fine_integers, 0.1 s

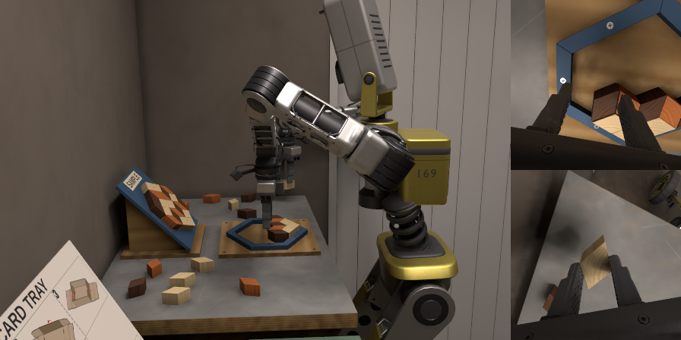R 278 -483 86, 1 0 -100, -70 71 0, 32. L 320 -45 78, 1 0 -100, -2 -100 0, 54. Base. Camera 240 1313 538, 8 -97 -23, -100 -8 -2
27796,-48281,8569,-11852,29027,-33,3153,31972,-4518,7798,31365,-336,145,5353,0,0,0

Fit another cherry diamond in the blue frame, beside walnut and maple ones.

28306,-45445,9353,-13962,28121,28,2853,34893,-2430,8039,31321,-1898,470,5353,-3,0,0
